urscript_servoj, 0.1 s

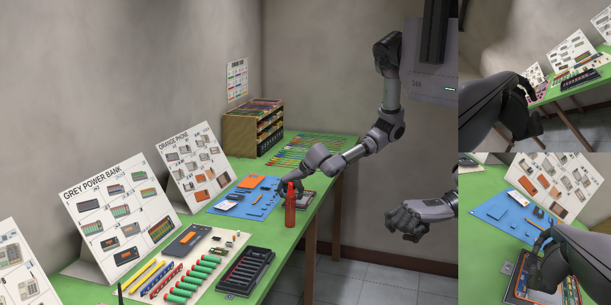R joints -27 17 102 -22 -62 77, 290 -443 27, 0 0 -100, 51 -86 0, 11, tips 15 28 108, 22 62 110, 5 45 63, -12 42 56, -28 39 51. L joints -21 15 129 36 -42 -22, 428 231 203, 45 -21 -87, -79 36 -50, 10, tips 16 -29 108, 22 -64 110, 5 -43 74, -11 -40 66, -27 -37 59. Torso joints 682. Base. Camera 1262 996 758, -42 -86 -30, -89 45 -2
servoj([-0.4628, 0.2942, 1.7818, -0.3786, -1.0785, 1.3433]) # right
rq_move(226) # right
set_thumb([0.015, 0.028, 0.108]) # right
set_index([0.022, 0.062, 0.110]) # right
set_middle([0.005, 0.045, 0.063]) # right
set_ring([-0.012, 0.042, 0.056]) # right
set_little([-0.028, 0.039, 0.051]) # right
servoj([-0.3739, 0.2599, 2.2550, 0.6220, -0.7375, -0.3817]) # left
rq_move(228) # left
set_thumb([0.016, -0.029, 0.108]) # left
set_index([0.022, -0.064, 0.110]) # left
set_middle([0.005, -0.043, 0.074]) # left
set_ring([-0.011, -0.040, 0.066]) # left
set_little([-0.027, -0.037, 0.059]) # left
set_torso([0.682])
set_base([0.000, 0.000, 0.0000])

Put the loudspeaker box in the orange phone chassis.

servoj([-0.4633, 0.2854, 1.7626, -0.3904, -1.0597, 1.3497]) # right
rq_move(255) # right
set_thumb([0.016, 0.034, 0.106]) # right
set_index([0.022, 0.057, 0.107]) # right
set_little([-0.028, 0.040, 0.051]) # right
servoj([-0.3740, 0.2589, 2.2549, 0.6216, -0.7375, -0.3823]) # left
rq_move(227) # left
set_thumb([0.015, -0.028, 0.108]) # left
set_index([0.023, -0.064, 0.110]) # left
set_ring([-0.012, -0.040, 0.065]) # left
set_little([-0.027, -0.038, 0.059]) # left
set_base([0.000, 0.000, -0.0001])
